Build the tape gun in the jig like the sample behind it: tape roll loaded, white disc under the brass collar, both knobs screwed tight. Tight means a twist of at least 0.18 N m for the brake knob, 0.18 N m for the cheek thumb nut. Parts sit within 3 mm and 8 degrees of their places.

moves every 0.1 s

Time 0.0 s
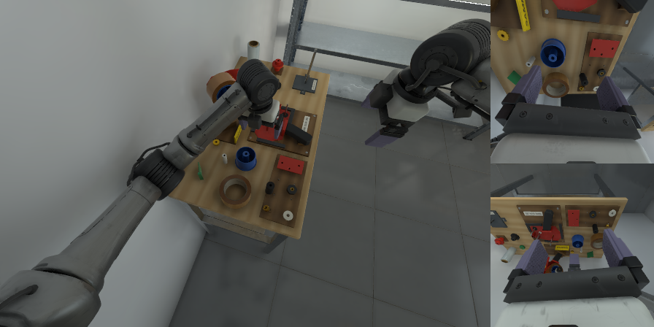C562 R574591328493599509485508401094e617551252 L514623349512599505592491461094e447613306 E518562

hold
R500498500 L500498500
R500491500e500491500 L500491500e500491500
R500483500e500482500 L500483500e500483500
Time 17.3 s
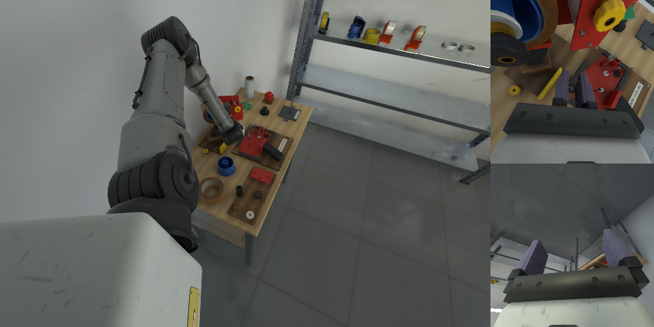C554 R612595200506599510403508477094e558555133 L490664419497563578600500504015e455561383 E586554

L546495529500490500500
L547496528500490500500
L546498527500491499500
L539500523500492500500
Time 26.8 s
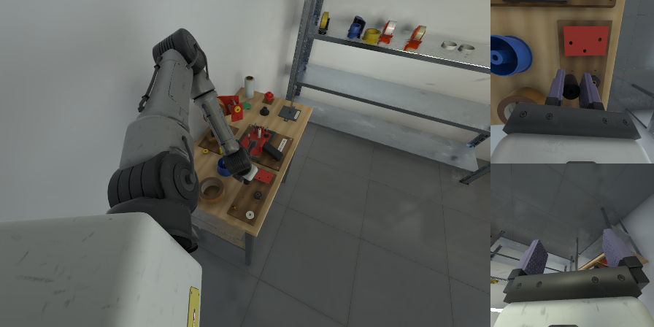C554 R613594199506599510403508475094e560554130 L504673361522593530581500441027e456565379 E586554

L532489540500502500500
L531490542
L527491545
L523492547500499500500
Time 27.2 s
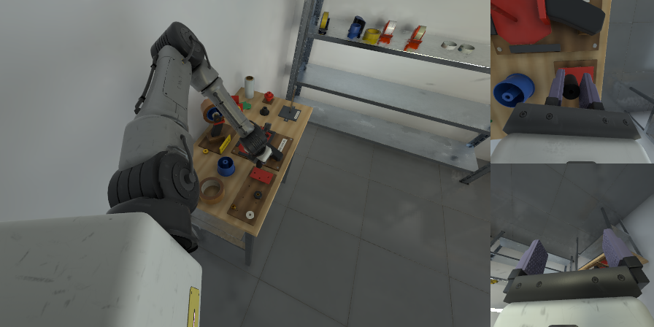C554 R612595200506599510403508477094e558555133 L519670383523593529579500438027e459564383 E586554

L519492548500497500500
L515493548501496500500
L511493548501495500500
L508494549500494500500
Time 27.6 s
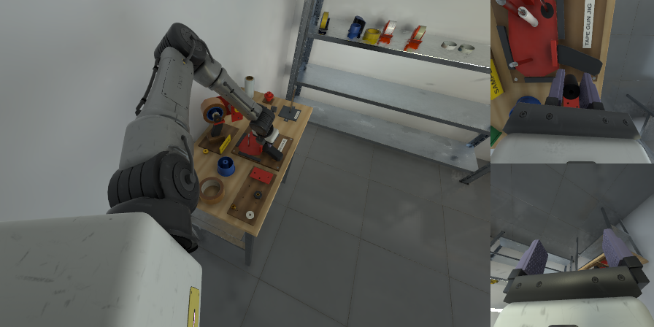C554 R613594199506599510403508475094e560554130 L523666400520593531583500444027e458564379 E586554

L506494549500494499500
L505494548501494500500
L504495547501493500500
L504496545500493500500
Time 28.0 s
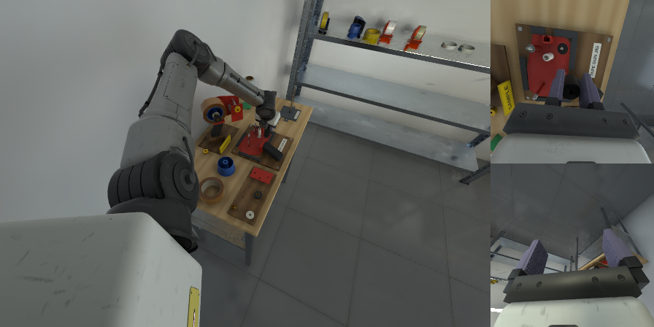C554 R612595200506599510403508477094e558555133 L529665424518593533587500451027e463569384 E586554

L504498540500495500500
L503500531501496500500
L502505518
L501510506
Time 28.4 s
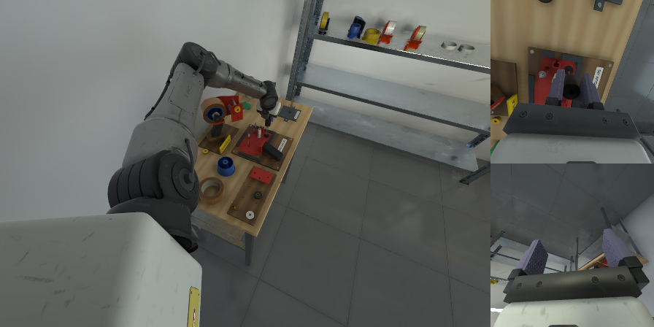C554 R613594199506599510403508475094e560554130 L527664434516593534591500458027e464575379 E586554

L500511500500500500500
L499509499
L500506500
L500505500
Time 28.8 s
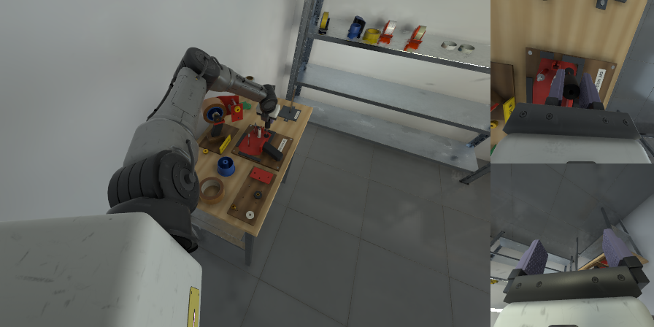C554 R612595200506599510403508477094e558555133 L530669438517593534590500456027e467579384 E586554

L500503500
hold
L500500500
hold
L500501500
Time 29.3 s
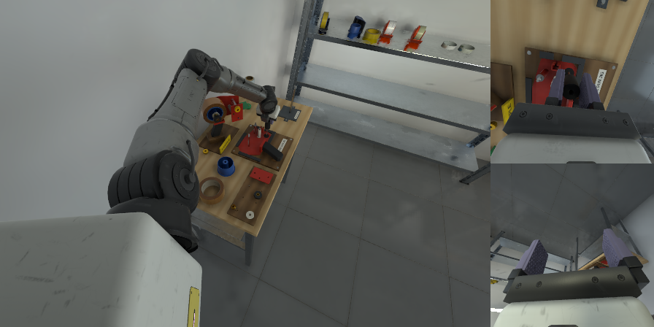C554 R612595200506599510403508477094e558555133 L530670438517593534590500456027e468580384 E586554

L500505500
L500510500
L500514500
L500518500
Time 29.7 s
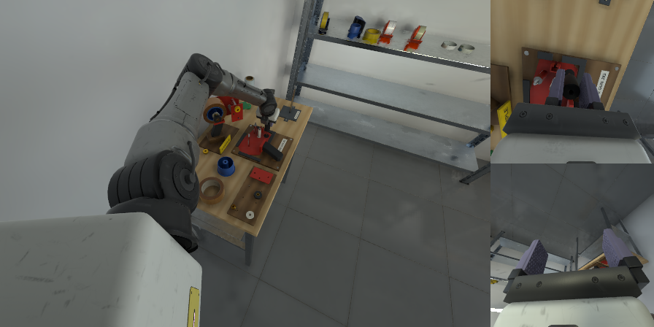C554 R612595200506599510403508477094e558555133 L530675438517593534590500456027e469582383 E586554

L500520500
L500520499
L500516500
L500512500
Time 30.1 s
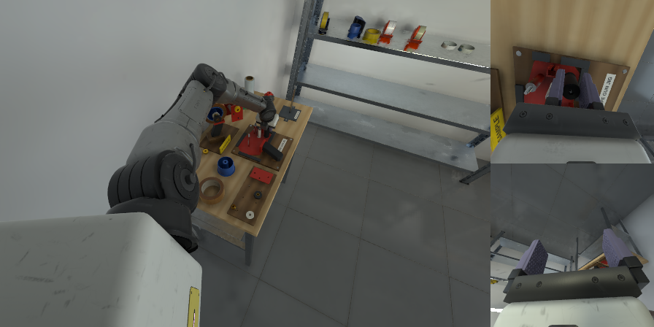C554 R612595200506599510403508477094e558555133 L530682438517593534590500456027e471589382 E586554

L500508500
L500505500500500500512
L500503500
hold
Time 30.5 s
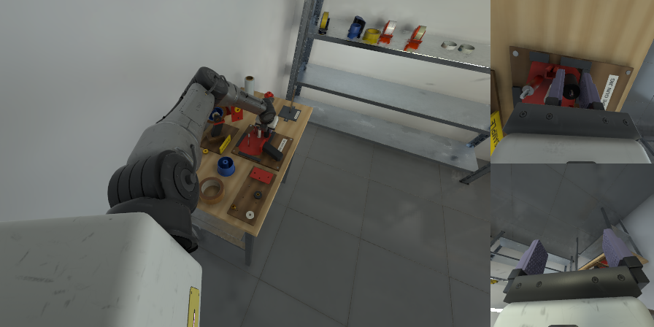C554 R612595200506599510403508477094e558555133 L530684438517593534590500456027e472591382 E586554

L500501500
hold
hold
hold
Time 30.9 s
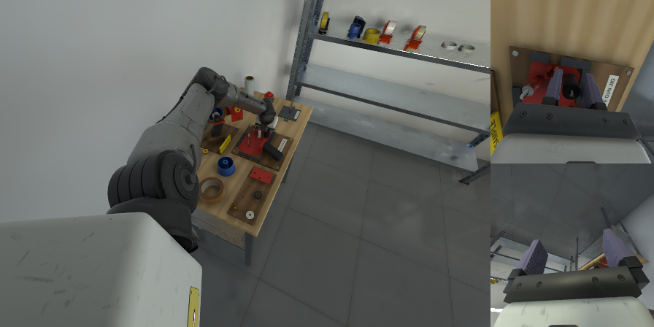C554 R612595200506599510403508477094e558555133 L530685438517593534590500456037e472591382 E586554

hold
hold
L499485499500499500500
L498469496501497500500
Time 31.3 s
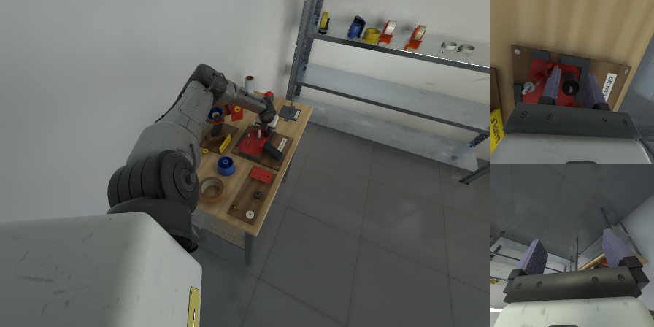C554 R612595200506599510403508477094e558555133 L530681437516593534591500457039e471589382 E586554

L495460494502496499500
L493461489502495499483
L489468484502495499500
L488475480501496499500
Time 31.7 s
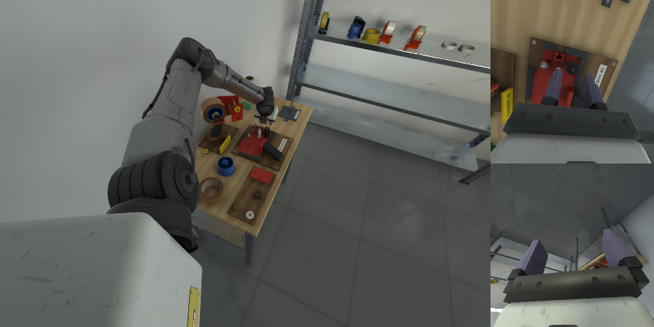C554 R613594199506599510403508475094e560554130 L523664428514591539594500466029e462572379 E586554

L487484478501496500500
L485492477501496500500e487480498
L484498475501496500500
L484502474501497500500
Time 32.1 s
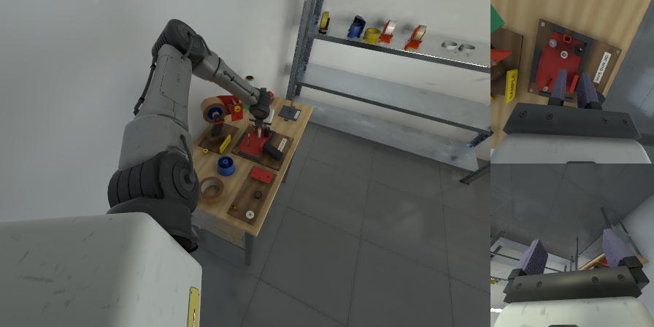C554 R612595200506599510403508477094e558555133 L520661422513590541595500469022e459563383 E586554

L483505475501497500500
L481506476500496500500
L477507477500496500500
L475507478501497499500
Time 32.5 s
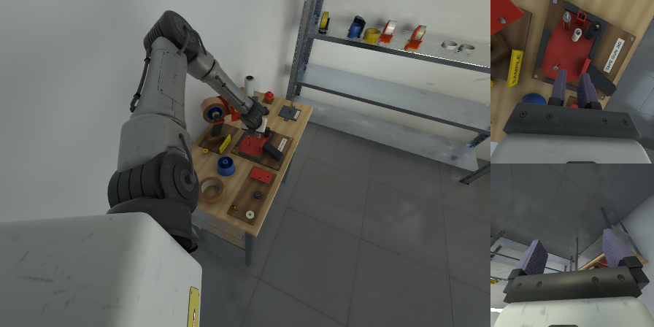C554 R612595200506599510403508477094e558555133 L511664411511590543597500474022e457558383 E586554

L473507479502497499500
L471506479502496500500
L468506481502496500500
L465506482502496500500
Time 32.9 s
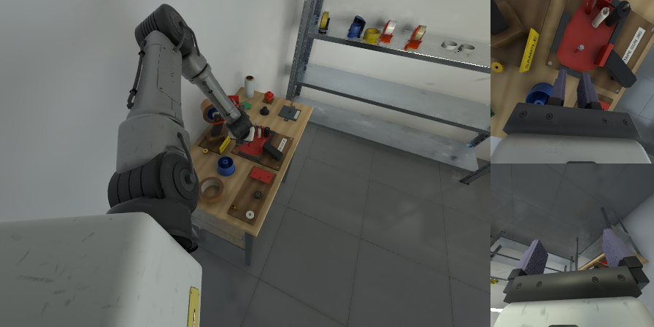C554 R613594199506599510403508475094e560554130 L495666399509588546598500481022e452554377 E586554

L462506483502495500500
L460506483502495499500
L457506484502495499500e490496498
L454505485503495500500e488498498
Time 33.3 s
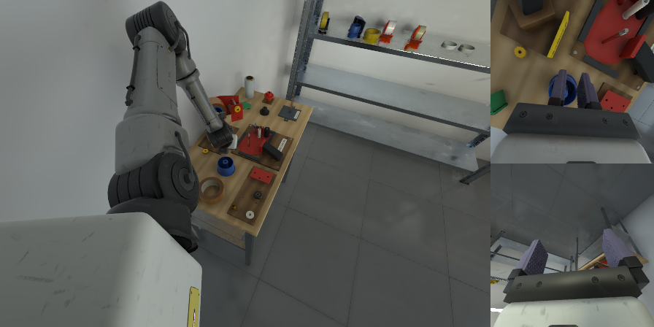C554 R612595200506599510403508477094e558555133 L480669396507586550599500486022e450553381 E586554

L452505486503495500500
L450506486503495500500
L449506487503495500500
L448507486503494500500
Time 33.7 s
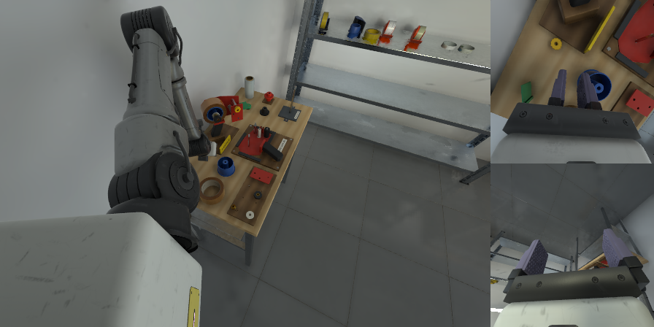C554 R612595200506599510403508477094e558556133 L458672390504584554600500494022e447553380 E586554

L448507486503494500500
L449508487503495500500
L456508489503496500500e512520505
L466509491502496500500e517521506
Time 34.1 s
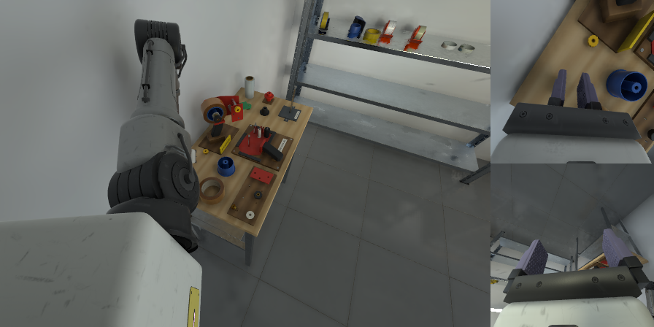C554 R612595200506599510403508477094e558555133 L438675385500581558600499501022e449559382 E586554

L481511495e514522504
L494511499501499501500e510516503
L500508500
L500504500
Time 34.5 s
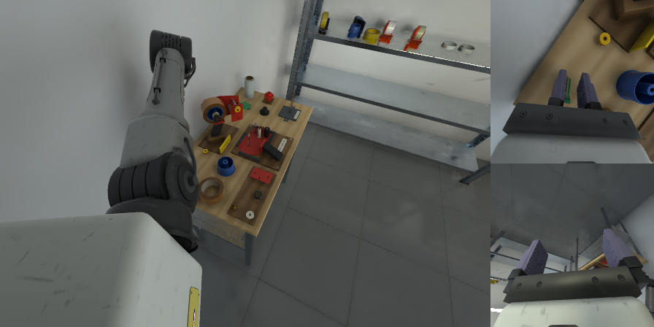C554 R612595200506599510403508477094e558555133 L435679384499581559600500502022e454566383 E586554

hold
hold
hold
L500503500500498500500
L499505500500497500500
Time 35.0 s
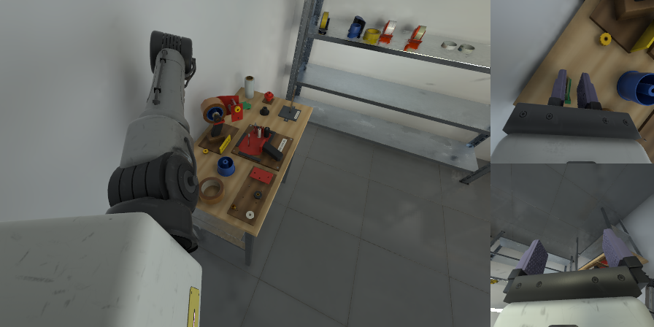C554 R612595200506599510403508477094e558555133 L435680384498581559600500503022e454567383 E586554

L500508500
L500510500500499500500
L500511500
L500510500
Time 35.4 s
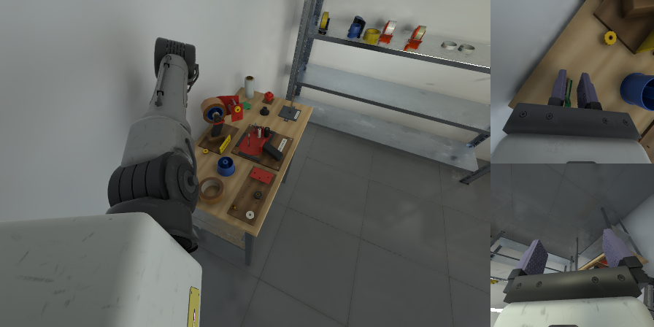C554 R612595200506599510403508477094e558555133 L435684384497581559600500505022e455571383 E586554

L500508500
L500505500
L500503500
hold
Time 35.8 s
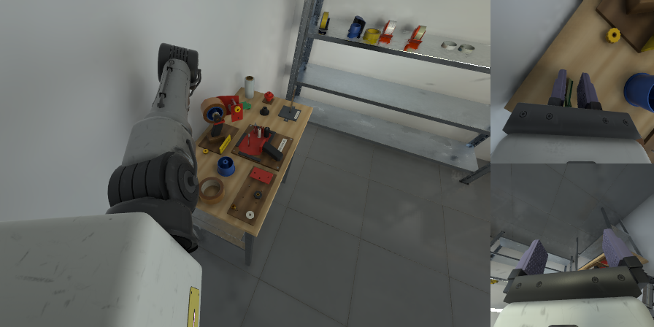C554 R612595200506599510403508477094e558555133 L435686384497581559600500505022e456574384 E586554

hold
L500499500500500500478
hold
L500500500
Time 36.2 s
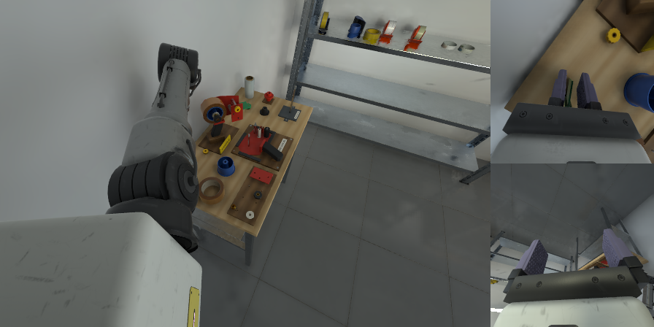C554 R612595200506599510403508477094e558555133 L435686384497581559600500505017e456574383 E586554

hold
hold
hold
hold
hold
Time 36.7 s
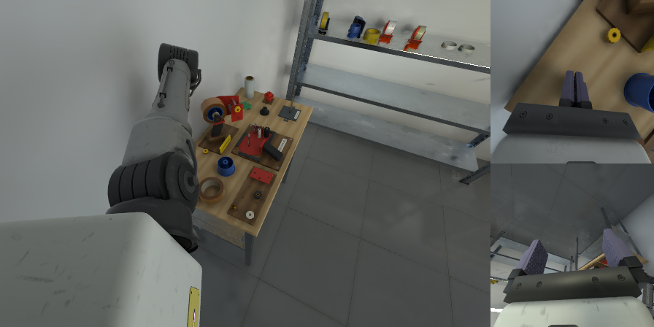C554 R612595200506599510403508477094e558555133 L435686384497581559600500505002e456574384 E586554

L504487501500502500500
L510474504500504500500
L524469510500505500500
L539473514500507500500
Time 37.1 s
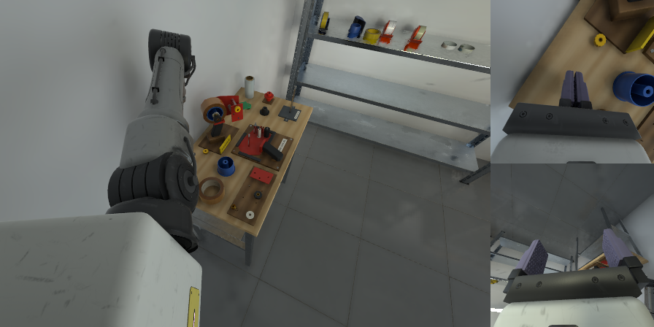C554 R612595201506599510403508477094e558555133 L440677386499581559600500501002e453563383 E586554

L549477516500507499500
L551481518500506499500
L552484518500506500500
L553486518500506500500
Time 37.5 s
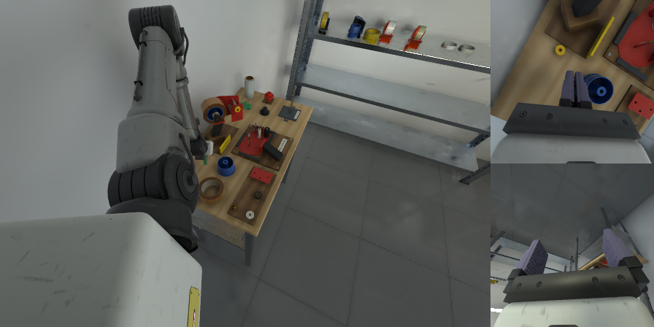C554 R612595200506599510403508477094e558555133 L461669393505581559600500491002e451552381 E586554

L554488518500505500500
L553489519500505500500
L553489519500505500500
L553489519500504499500
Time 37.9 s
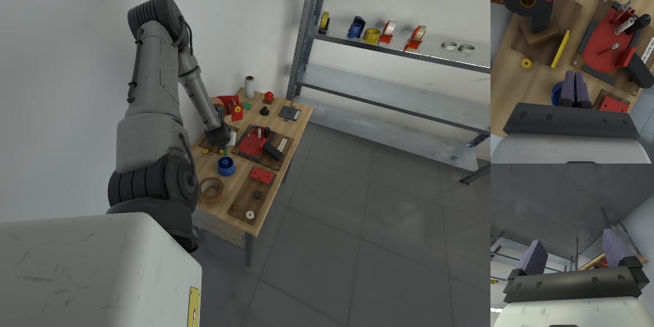C554 R612595200506599510403508477094e558555133 L484664401509581558599500484002e453549381 E586554

L553490520500504499500
L552491521500505500500
L549492523500505500500
L546493524500505500500e506517504
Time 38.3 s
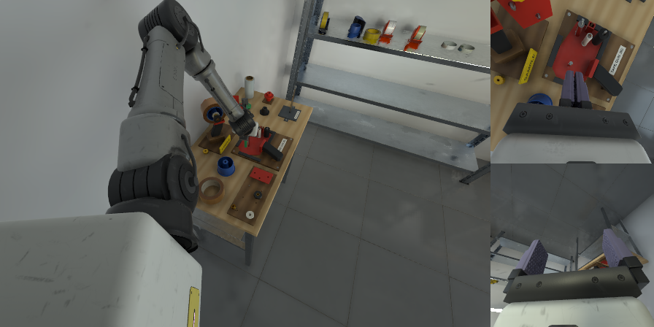C554 R613594199506599510403508475094e560554130 L504659406512581557598500479002e455552377 E586554

L543494525500505500500
L540495527501505499500
L534497530501506500500
L528498532500506500500
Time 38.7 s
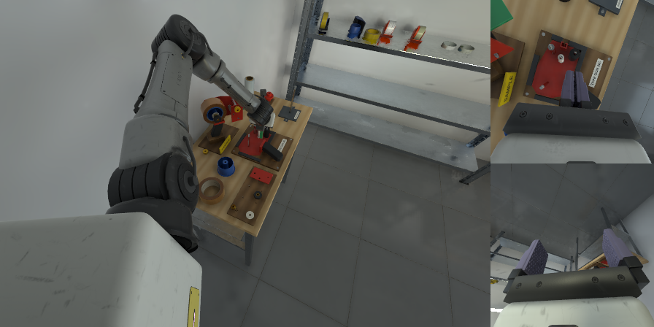C554 R613594199506599510403508475094e560555130 L521657418516581556596500472002e458561379 E586554

L519501536500506500500
L511505539501506500500
L502509539501505500500
L496510537501505500500
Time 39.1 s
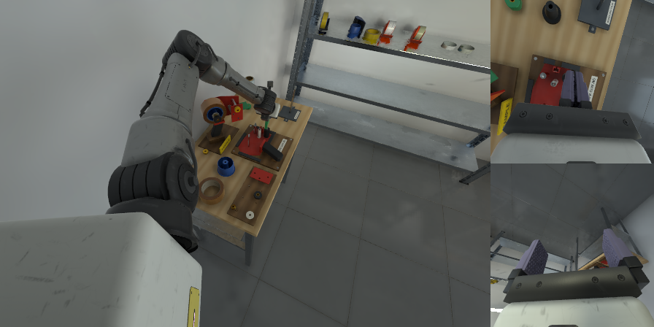C554 R613594199506599510403508475094e560555130 L526659434521581555593500464002e461569379 E586554

L494512533500504500500
L495514528500504500500
L496519522
L497522517501502500500
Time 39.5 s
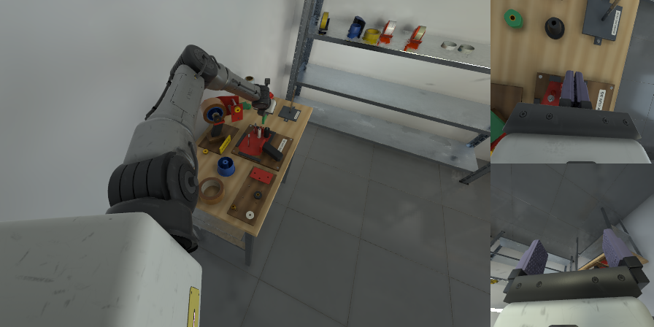C554 R613594199506599510403508475094e560555130 L524665446524581553591499459002e464578379 E586554

L498519509
L499514503
L500510501
L500509500
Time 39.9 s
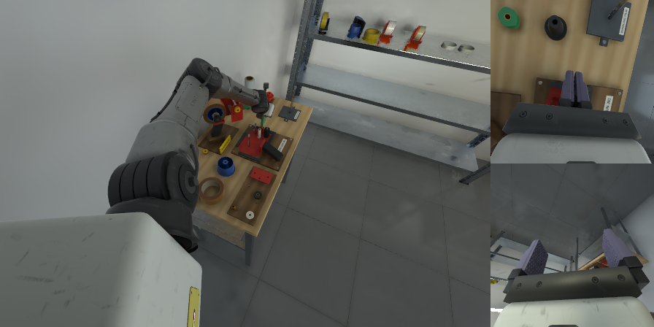C554 R613594199506599510403508475094e560555130 L524672449525581554591500459002e466585378 E586554

L500507500
L500506500
hold
hold
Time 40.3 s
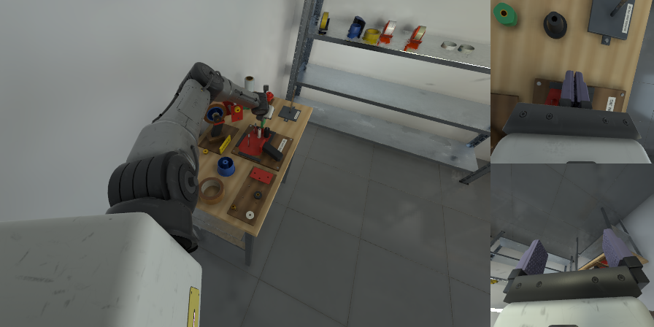C554 R613594199506599510403508475094e560555130 L524674449525581554591500458002e467587378 E586554

hold
L500506500
L500512500
L500515499
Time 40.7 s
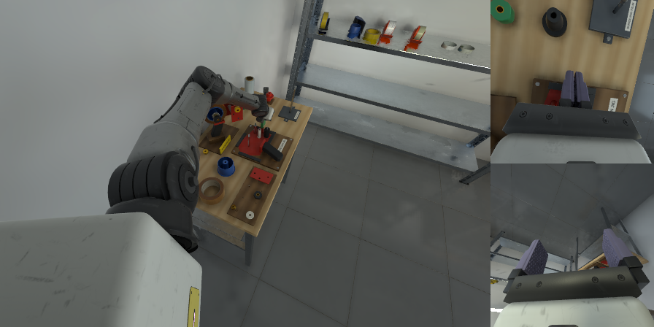C554 R613594198506599510403508475094e560555130 L524678449525581554591500459002e468589377 E586554

L499513500
L500510500
L500507500500500500513
L500504500
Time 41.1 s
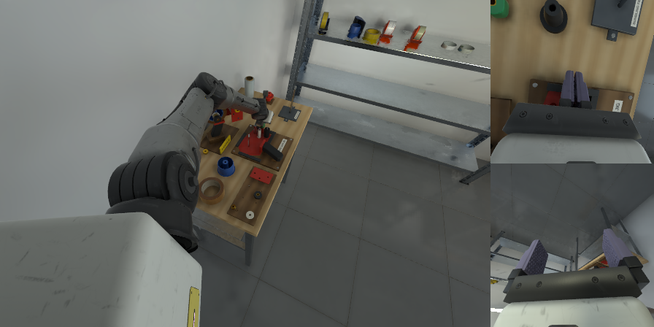C554 R612595200506599510403508477094e558556133 L527683452526581553590500457002e471594381 E586554

hold
hold
hold
hold
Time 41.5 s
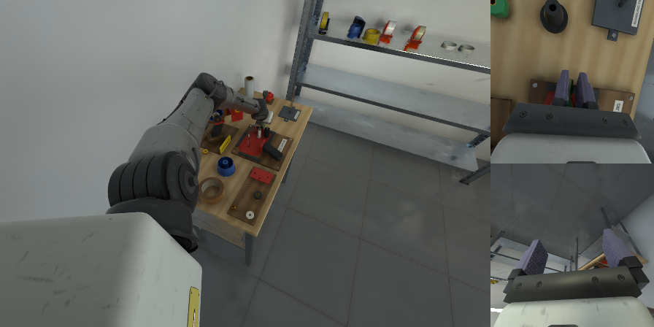C554 R612595200506599510403508477094e558556133 L527683452526581553590500457015e471595381 E586554

hold
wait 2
L500491500500498500500
L500481500500495500500
L499472500500492500500
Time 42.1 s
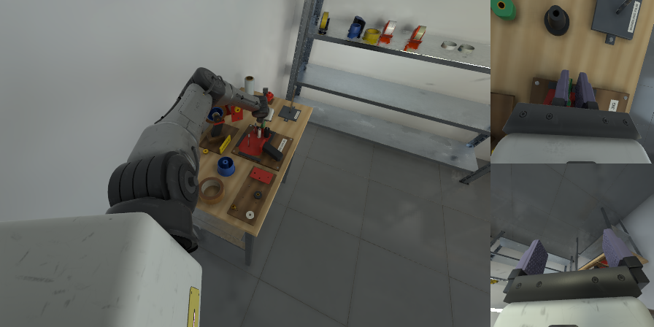C554 R612595201506599510403508477094e558556133 L527677452523581555592500461015e470591382 E586554

L499468498500490500540
L498464495501487500540
L497462492501484500540
L497466488501483500540
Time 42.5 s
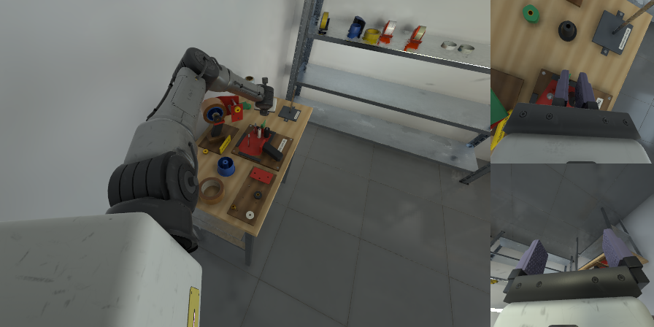C554 R613594199506599510403508475094e560555130 L522661446510580559599500483019e464578379 E586554

L497473485500482500540
L497483481500481500540
L496491478501481500540
L496500473501482500532
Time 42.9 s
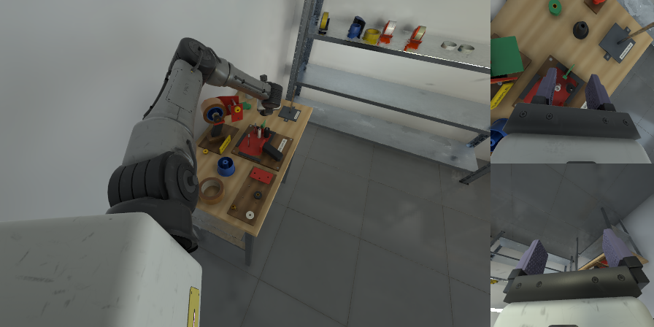C554 R613594199506599510403508475094e560555130 L521654437494579561599500510055e463572379 E586554

L495508470500482500500
L495515467500482500500
L495518466500482500500
L495519464500482501500
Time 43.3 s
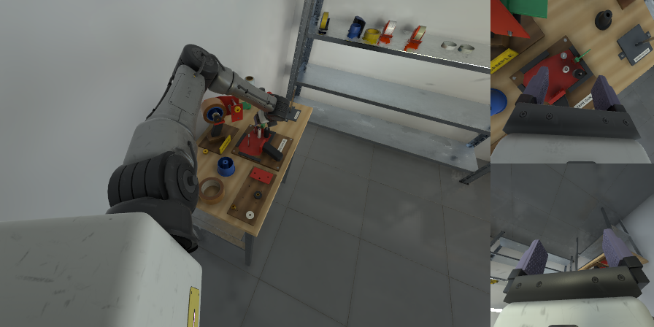C554 R612595200506599510403508477094e558556133 L522661427479579558594499534074e467577384 E586554

L495519463501481501500
L495519461501481501500
L495518459501482501500
L496517457500482500500
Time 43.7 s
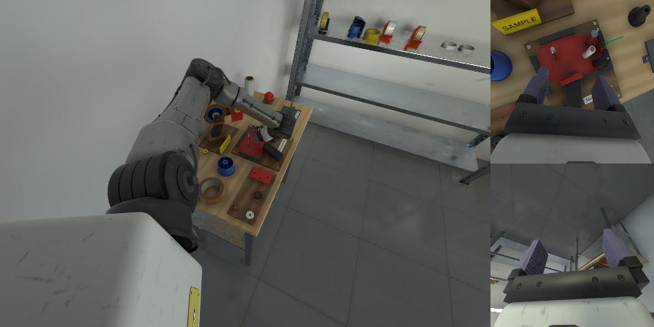C554 R612595200506599510403508477094e558556133 L520669410463578551581500559074e470585383 E586554

L496516456500482500500
L495516454501482501500
L495515453501481502500
L496515452500481502500
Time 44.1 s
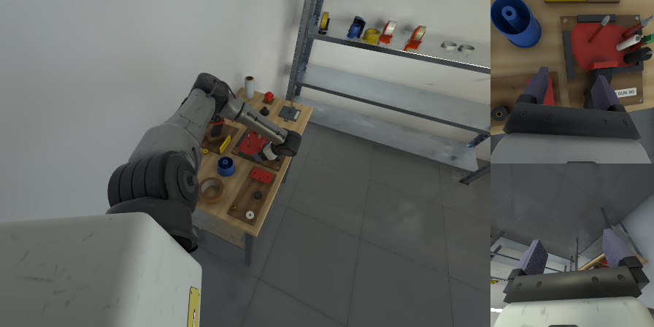C554 R612595200506599510403508477094e558556133 L518676390450576540562500579074e473595381 E586554

L496515453500482501500e510520494
L496515459501485501500
L497514469501488501500
L499514483
